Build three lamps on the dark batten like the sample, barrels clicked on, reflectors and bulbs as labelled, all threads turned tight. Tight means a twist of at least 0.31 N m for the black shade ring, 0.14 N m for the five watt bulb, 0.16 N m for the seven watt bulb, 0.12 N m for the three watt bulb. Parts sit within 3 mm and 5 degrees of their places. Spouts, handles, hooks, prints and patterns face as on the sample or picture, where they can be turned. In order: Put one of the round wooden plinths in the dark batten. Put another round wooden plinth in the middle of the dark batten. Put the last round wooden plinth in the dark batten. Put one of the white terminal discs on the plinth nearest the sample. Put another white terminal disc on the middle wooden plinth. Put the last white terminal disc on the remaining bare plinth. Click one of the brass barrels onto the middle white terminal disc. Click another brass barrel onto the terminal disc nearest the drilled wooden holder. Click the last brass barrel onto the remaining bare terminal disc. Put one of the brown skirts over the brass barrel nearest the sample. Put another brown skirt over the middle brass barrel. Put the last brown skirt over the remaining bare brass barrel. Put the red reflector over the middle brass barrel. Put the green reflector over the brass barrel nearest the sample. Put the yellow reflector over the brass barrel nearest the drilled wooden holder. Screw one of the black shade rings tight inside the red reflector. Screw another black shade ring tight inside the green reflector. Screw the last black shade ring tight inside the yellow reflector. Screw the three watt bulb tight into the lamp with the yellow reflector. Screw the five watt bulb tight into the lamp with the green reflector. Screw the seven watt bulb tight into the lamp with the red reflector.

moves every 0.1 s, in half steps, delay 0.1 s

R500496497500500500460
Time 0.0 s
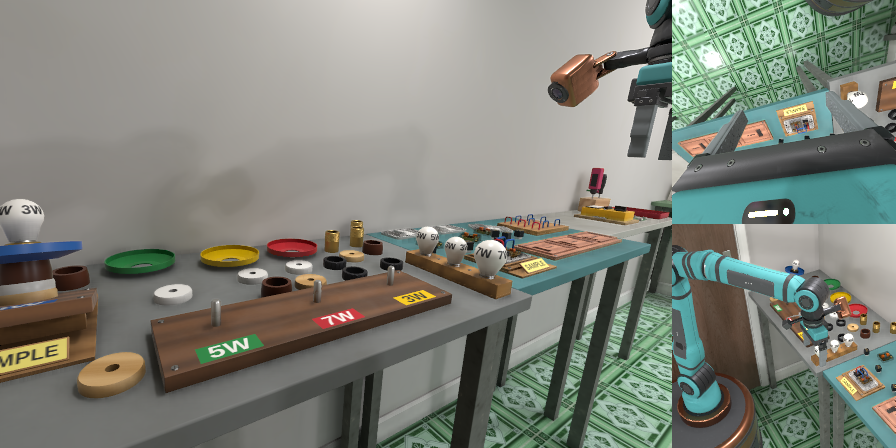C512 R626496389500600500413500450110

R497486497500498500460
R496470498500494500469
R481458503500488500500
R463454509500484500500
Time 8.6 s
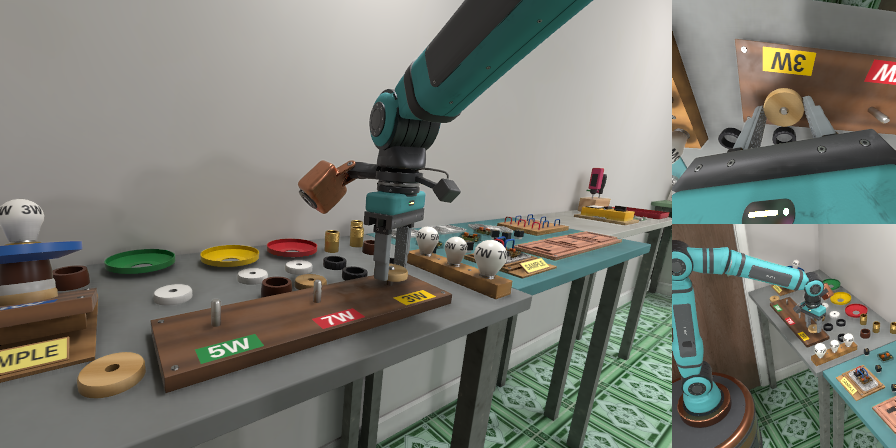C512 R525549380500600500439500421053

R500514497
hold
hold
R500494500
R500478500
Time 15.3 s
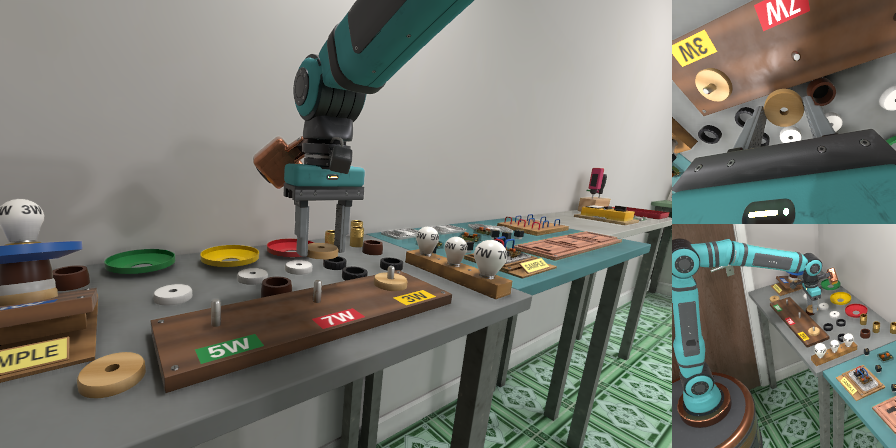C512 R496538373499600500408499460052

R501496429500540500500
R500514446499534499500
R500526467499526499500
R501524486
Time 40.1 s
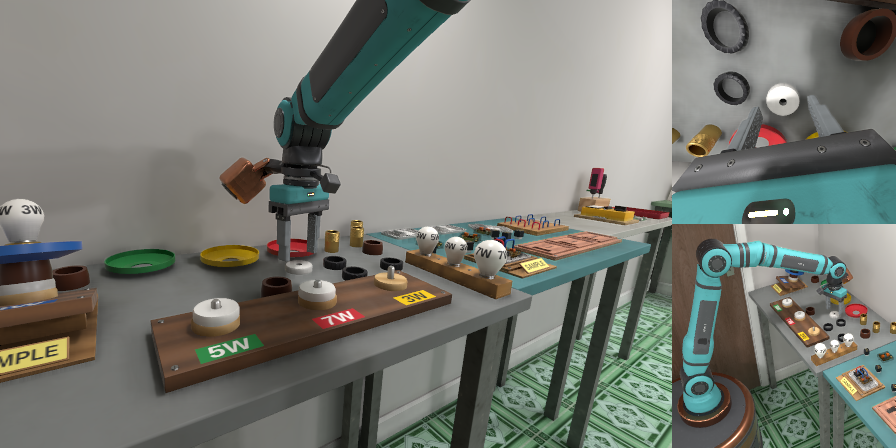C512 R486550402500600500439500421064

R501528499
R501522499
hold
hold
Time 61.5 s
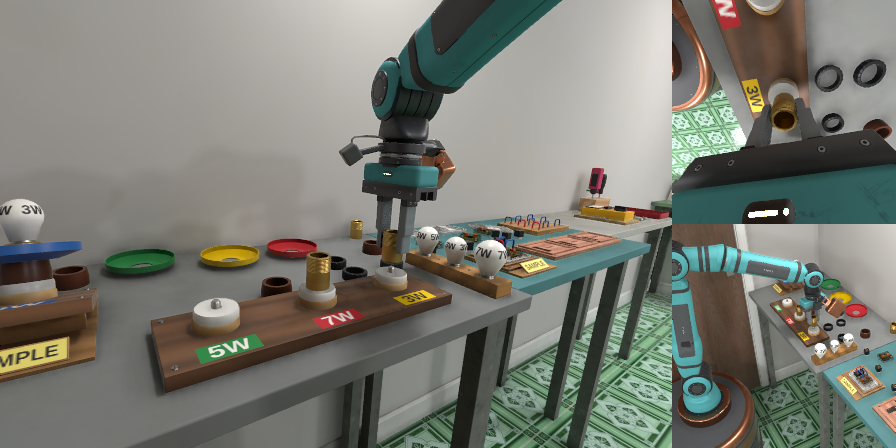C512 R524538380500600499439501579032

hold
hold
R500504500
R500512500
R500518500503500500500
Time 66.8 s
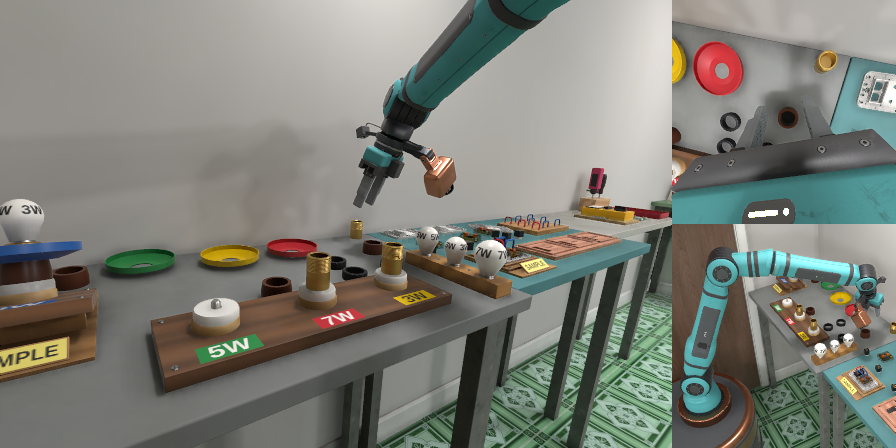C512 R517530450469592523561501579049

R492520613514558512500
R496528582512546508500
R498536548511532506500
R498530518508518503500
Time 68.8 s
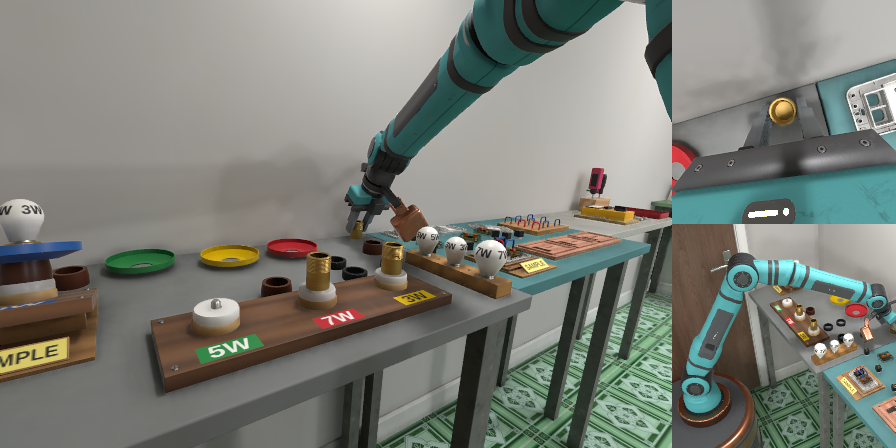C512 R516550470476587543587500549032

R500496497500500500490
R500494497500500500490
R500490497
R499474496501498499500
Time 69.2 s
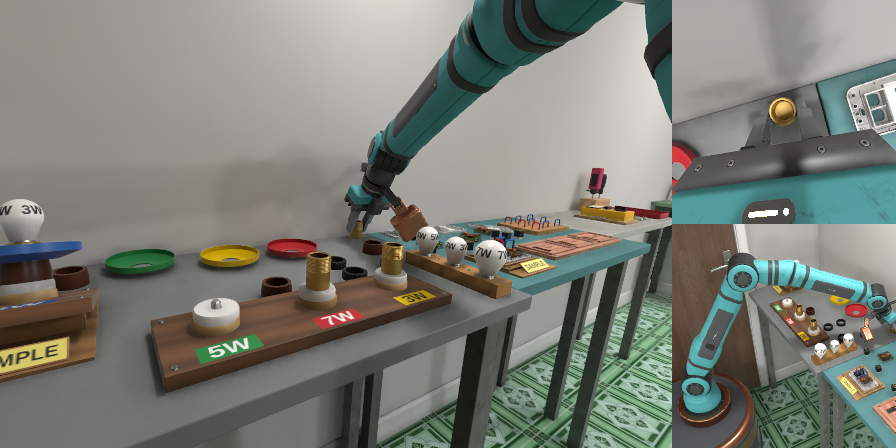C512 R516550470475587543587500549032

R496454493501494499500
R491426475501490499500
R482410454500486500500
R470412422500484500500
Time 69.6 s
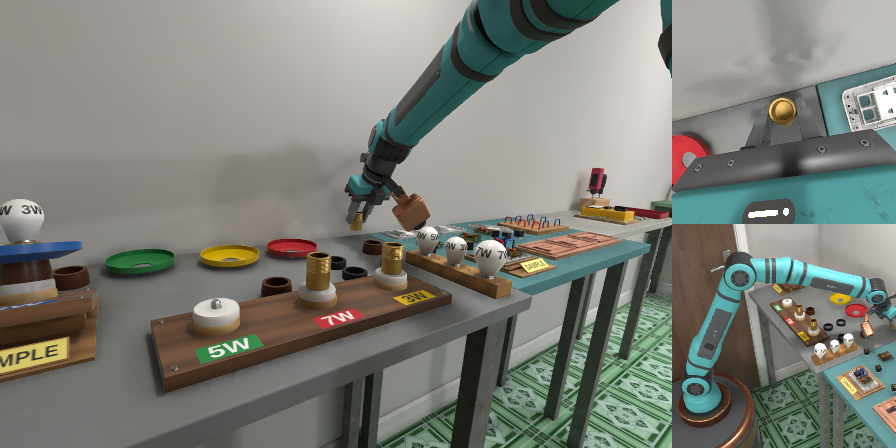C512 R515540467474587542584499554032

R458430397500482500500
R452450382500482500500
R451460374500482500500
R451464372500482500500
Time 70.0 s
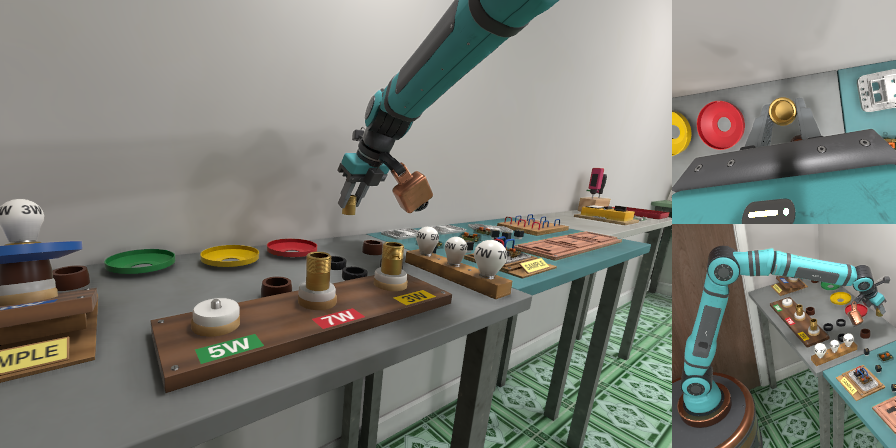C512 R507530448470587539578499562032

R451464372499482501500
R451464372499482501500
R451464372499482501500
R451464372500482500500
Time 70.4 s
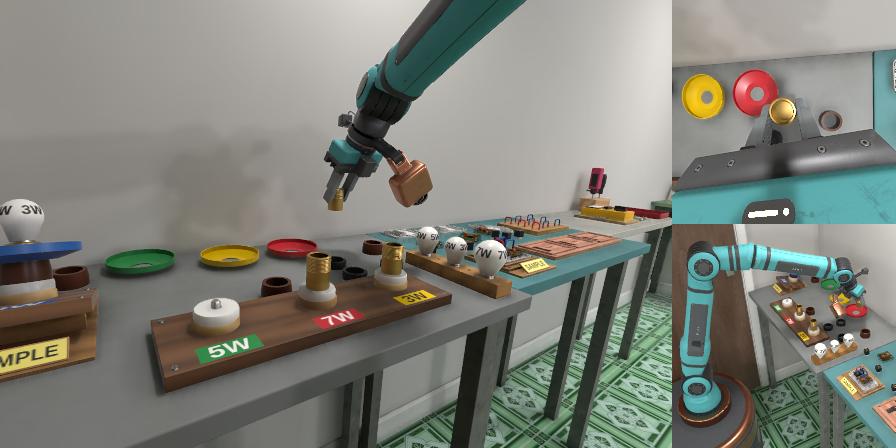C512 R498524426465587536571499570032

R451464372500482500500
R451464372500482500500
R452464373499482501500
R452466373497480500500
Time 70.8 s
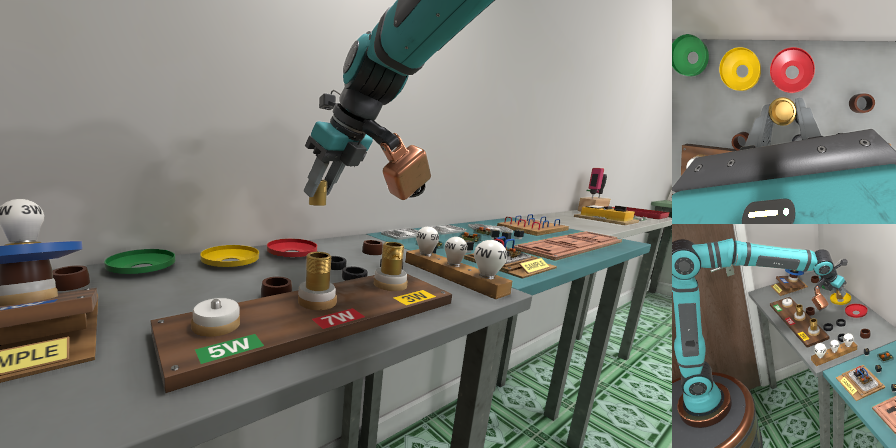C512 R490518404462587532563499577032

R452466373497480500500
R451466372500480500500
R452464373500482500500
R452464373500482500500
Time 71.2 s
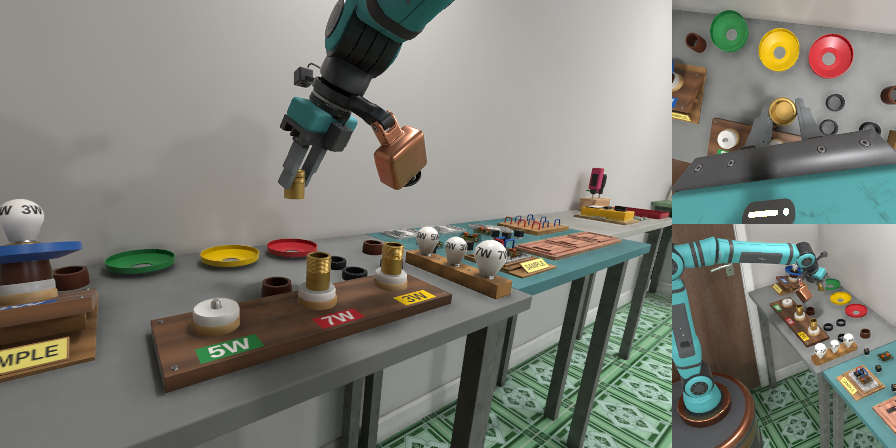C512 R481513382459587528554499584032

R452464373499482501500
R452466373499482501500
R452470373499482501500
R455492379500482500500
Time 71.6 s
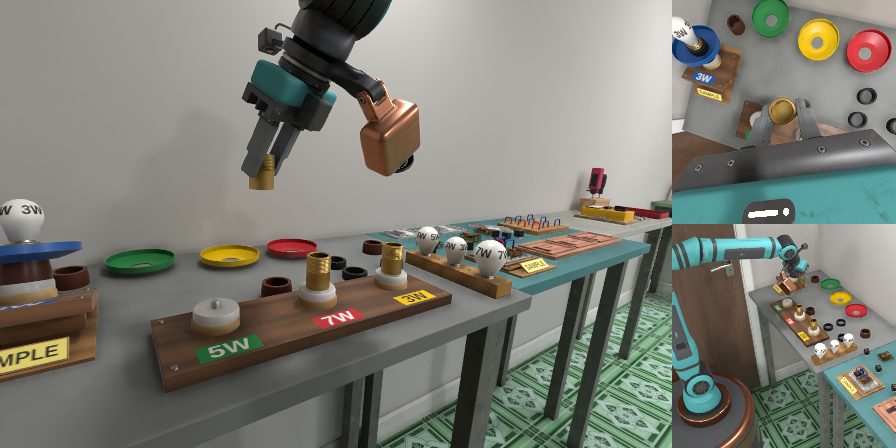C512 R473507360456587523545499589032

R460522390500482500500
R471564418500482500500
R481598447499482501500
R490620474497482500500
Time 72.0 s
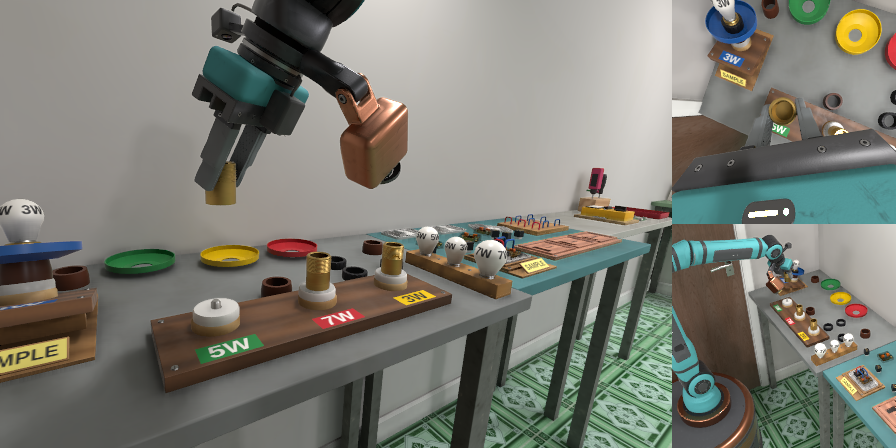C512 R467513345454587519537499593032

R498622489497484500500
R502602496500486500500
R503574497
R503540497501496499500
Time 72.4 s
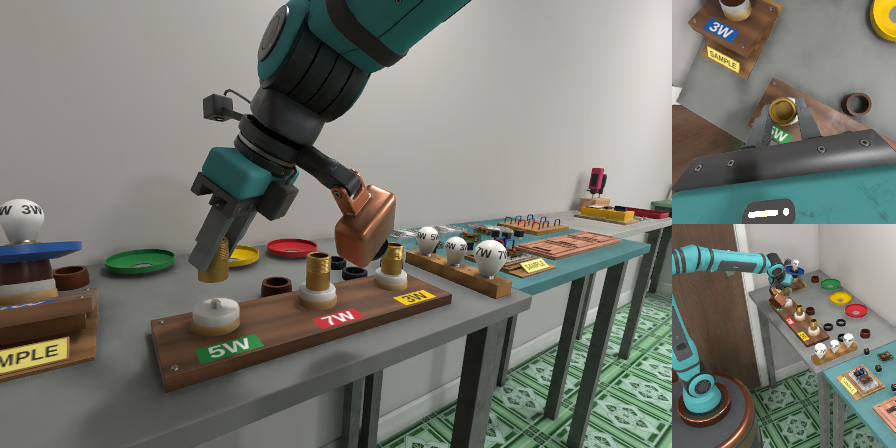C512 R466533343452587514527500596032

hold
hold
hold
hold
hold
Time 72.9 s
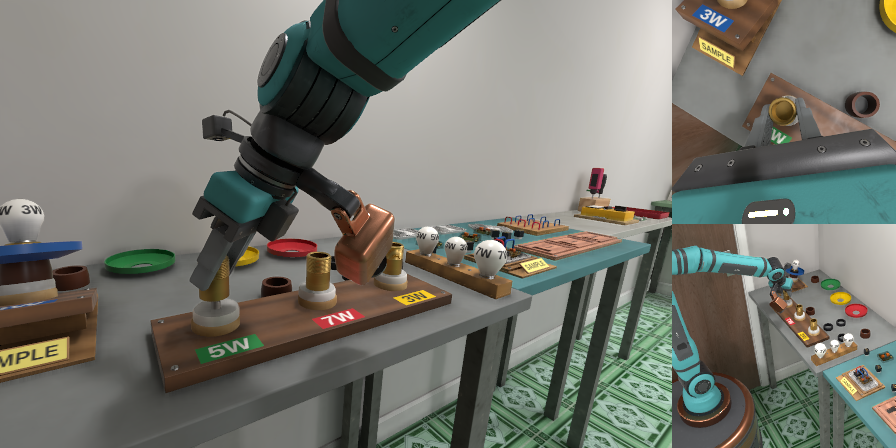C512 R466537342453587514527499596032

hold
R503498500
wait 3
R501506499500500503500
R501514499
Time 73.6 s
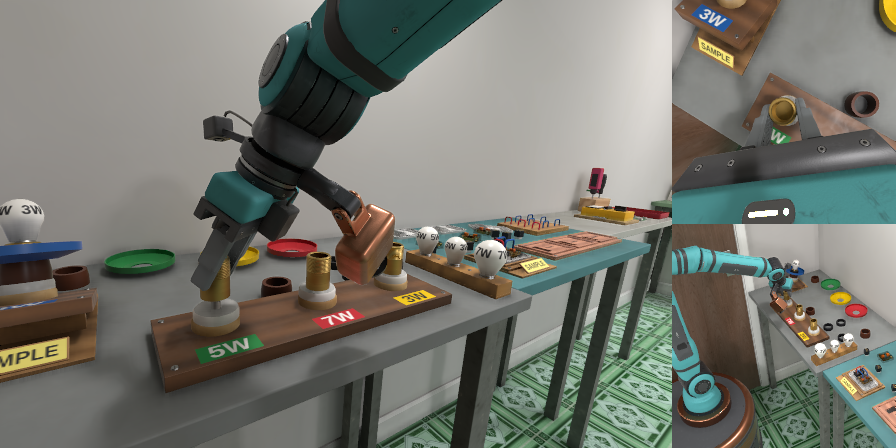C512 R467537343452587513527500596032

R503522500
R501522499
R501522499
R501522499
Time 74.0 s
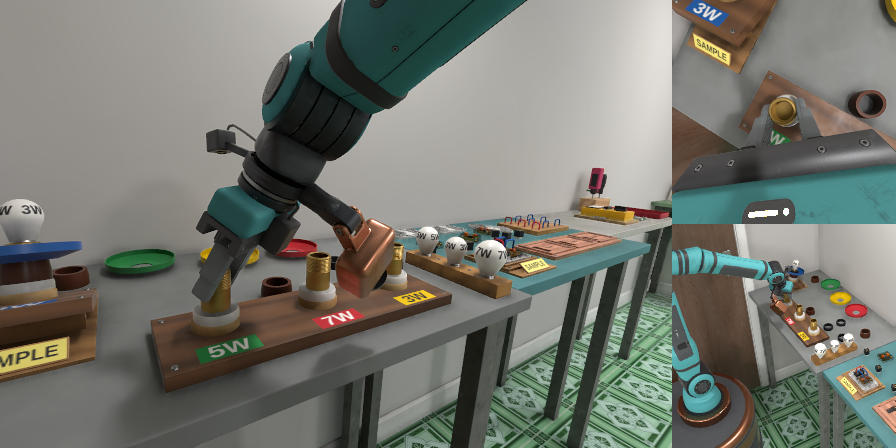C512 R467541342451586513527500596032

R500530500
R500536500
R500538500
hold
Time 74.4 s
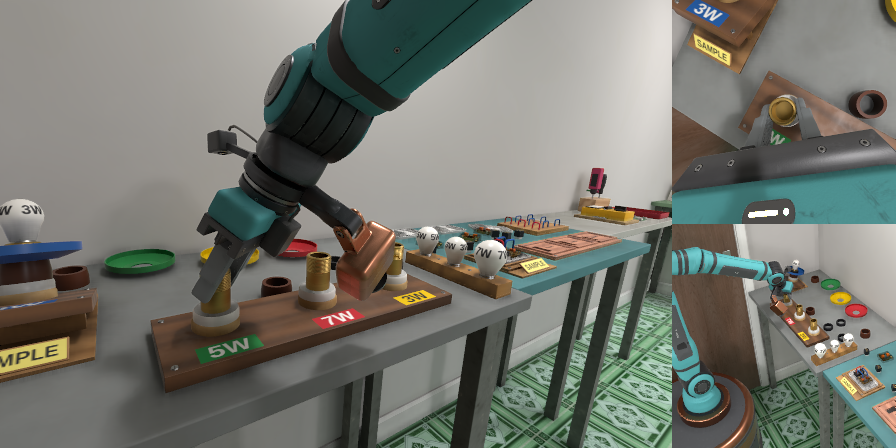C512 R467541342450586514527500596032

hold
R500526500
R500514500
R500502500
R500494500
R500490500
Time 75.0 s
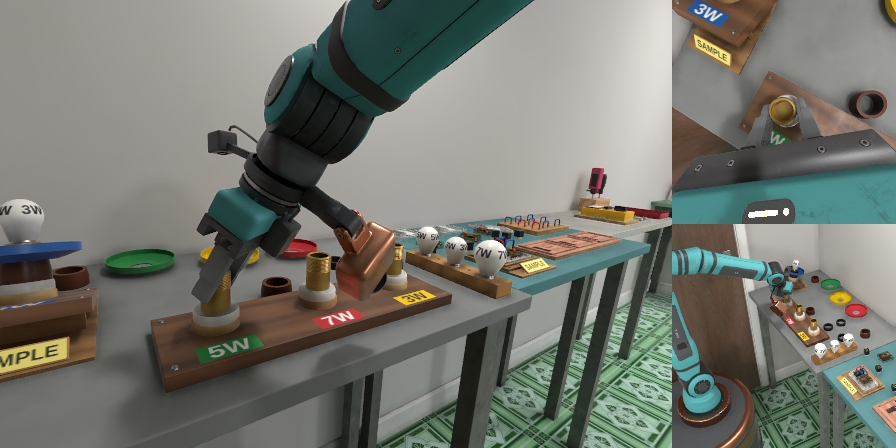C512 R467541342451586514527500596032

hold
hold
R501496499500500500500
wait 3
R501498499
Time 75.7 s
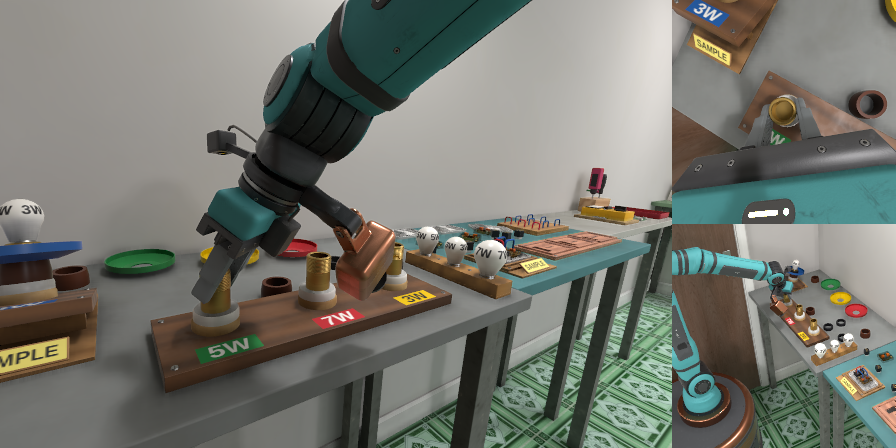C512 R467541342451586514527500596032

hold
hold
hold
R501498499500500500517
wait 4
R501484499
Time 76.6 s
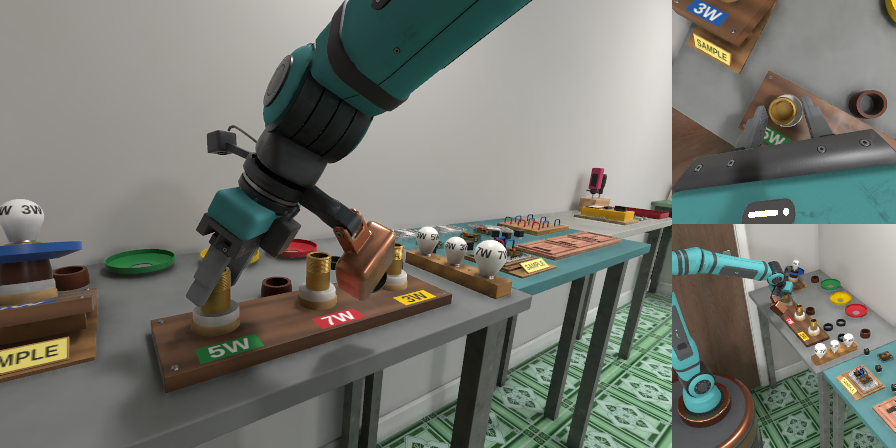C512 R467541342451586514527500596049

R500460500499500499500
R500426500499496499500
R499396499499488499512
R496376498499480499500
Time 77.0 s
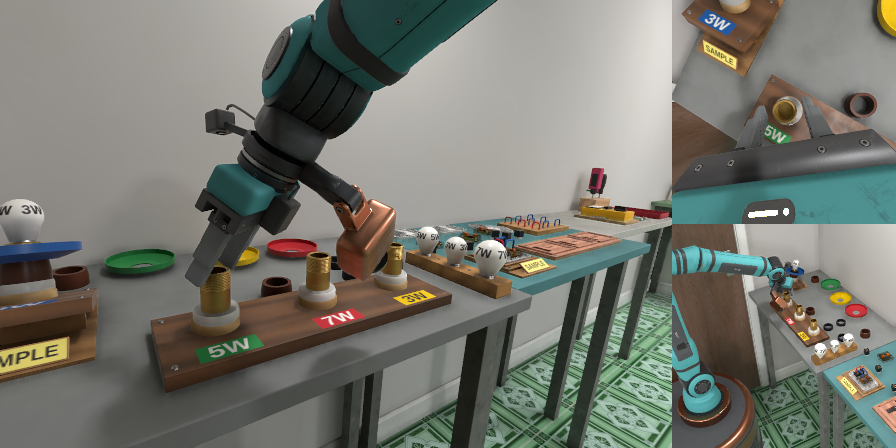C512 R467531343451587512524500597059

R492364500500476497500
R474370510500474497500
R449380522500474497500
R419408536499472499500
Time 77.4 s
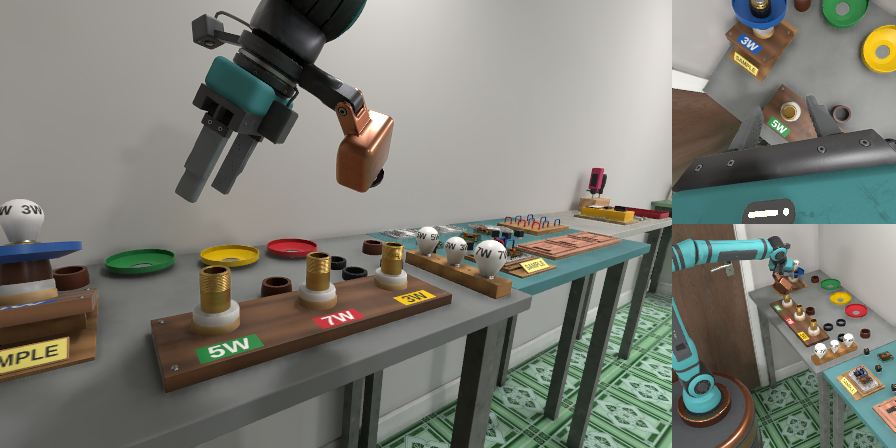C512 R463508344452588505510500600061

R396438546500472500500
R381466554500472500500
R375482556500472500500
R373490556499472499500
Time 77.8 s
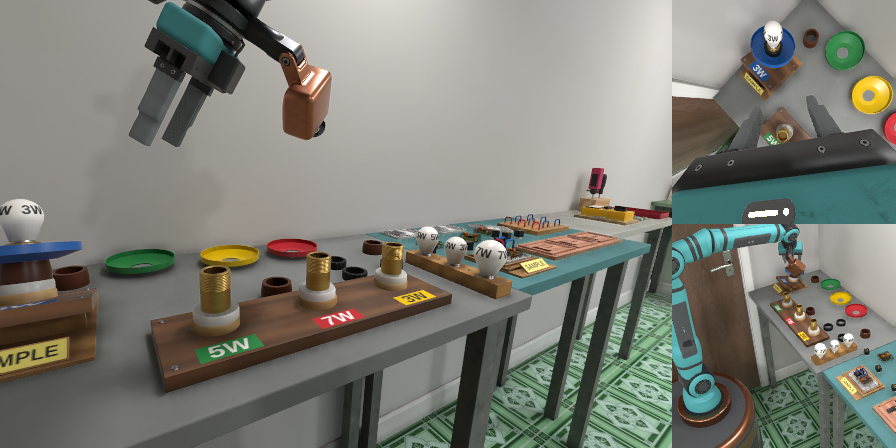C512 R444500353453588496493500600061

R375492556500472500500
R375494556500474500500
R375494556500474500500
R378506556500474500500
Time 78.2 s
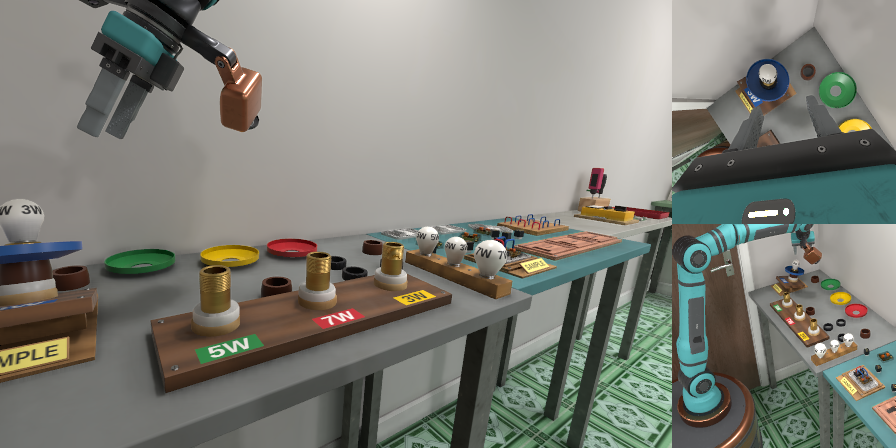C512 R421499363456589488476501597061

R383526555500472500500
R401558546500472500500
R423590534500474500500
R454614520500474500500
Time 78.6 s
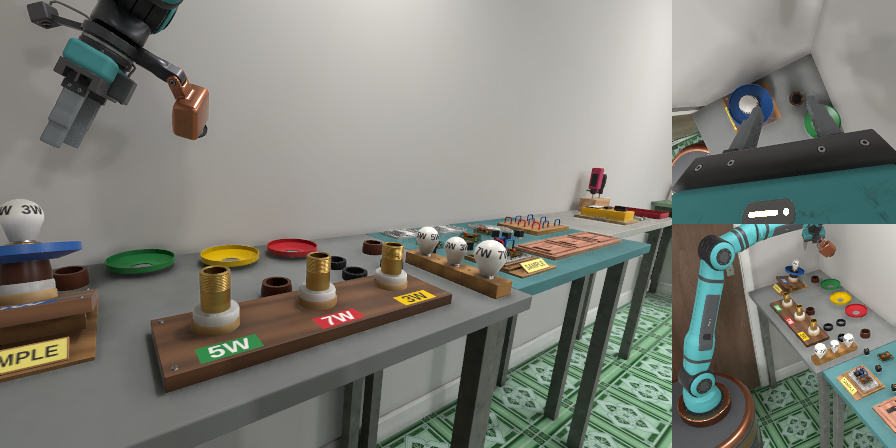C512 R404505371459589482462501592061

R478628509501474499500
R496632501501474499500
R504632496501474499500
R506614497501478499500
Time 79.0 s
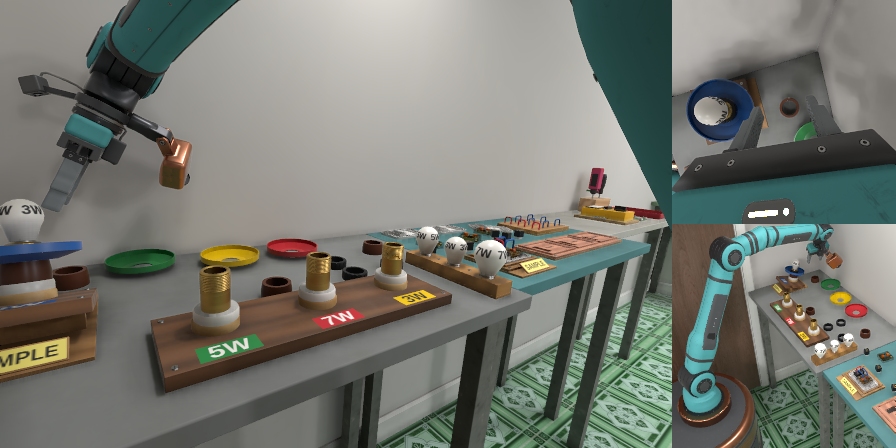C512 R400531373464590475446501584061

R506590497500484500500
R504556499500490500500
hold
R504504499
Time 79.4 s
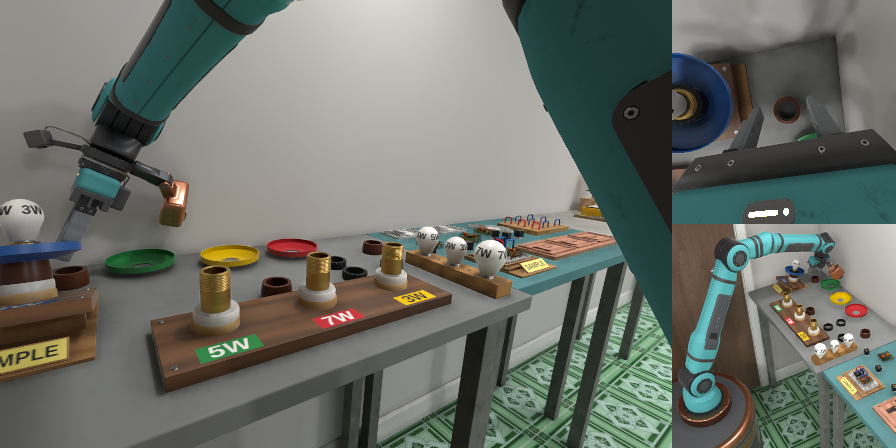C512 R400543372466590472439501579061

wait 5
R503496500
hold
hold
hold
R503510500
R503526500501502501500
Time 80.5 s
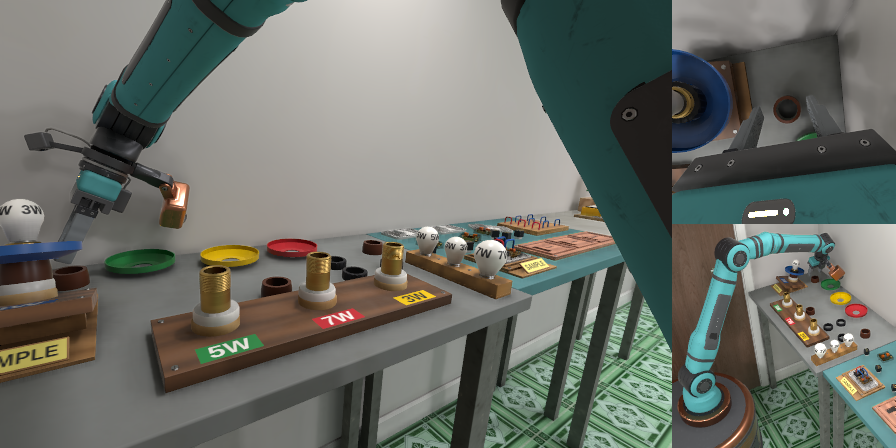C512 R400544372466590472439501579061

R503540500
R503544500
R503538500
R503528500
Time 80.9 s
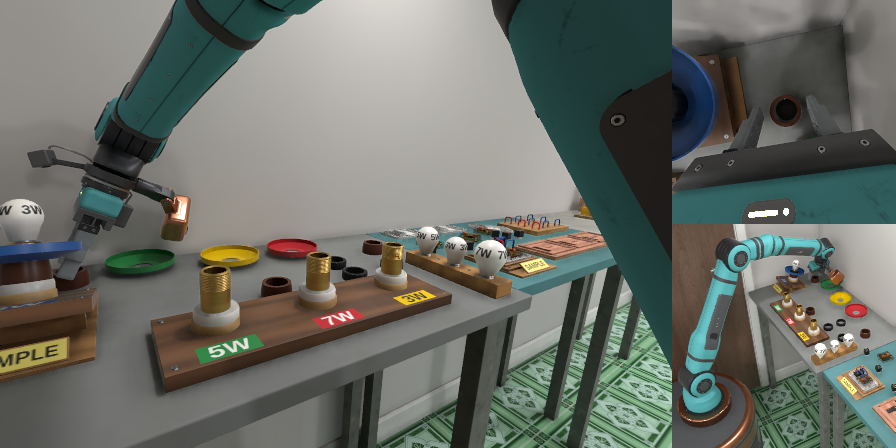C512 R400551373465590473440501580061

R501514499
hold
hold
R503496500501500501480
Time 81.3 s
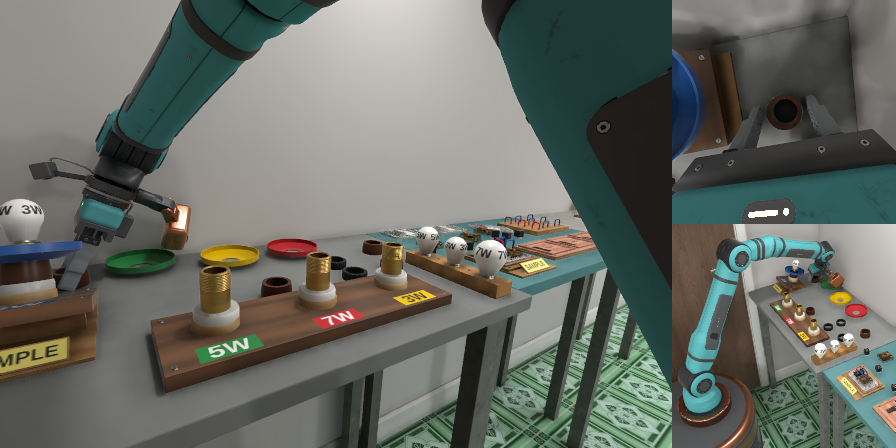C512 R400554372466590473440501580061

hold
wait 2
R501496499500500500495
hold
R501490499
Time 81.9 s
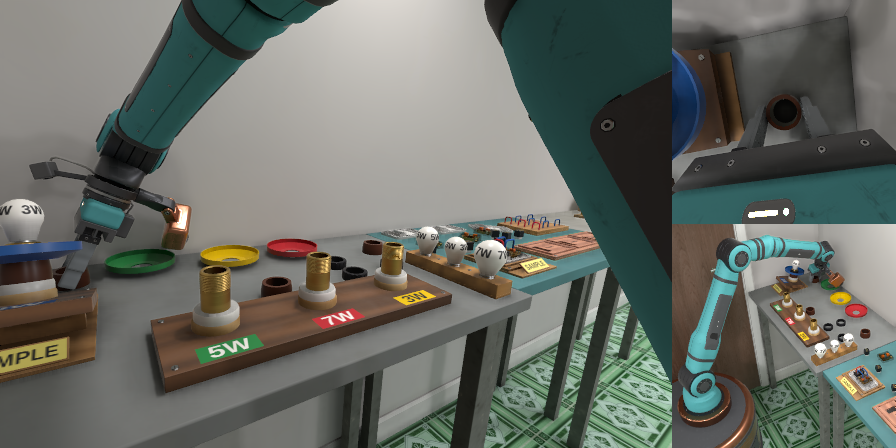C512 R400553373465590474440500580046

R503474500
R503452500
R509418498
R515390492
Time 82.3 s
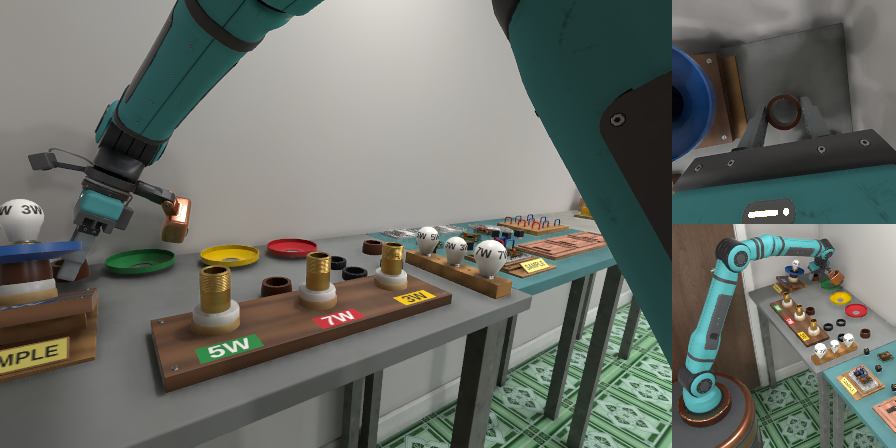C512 R401547373465590474440500580046

R528372486
R541368479500498500500
R555378474500490500500
R565388468500480500500
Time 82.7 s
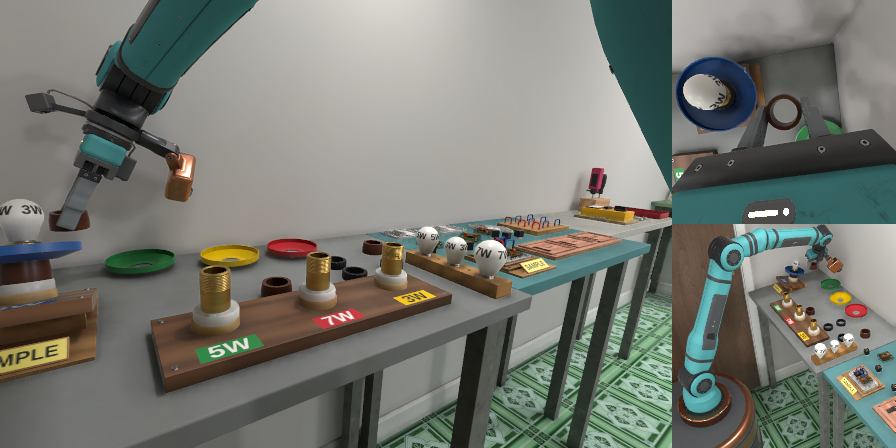C512 R407525370466590474439500579046

R577404463500468500500
R584418456500458500500
R594432452500454500500
R600442450500452500500
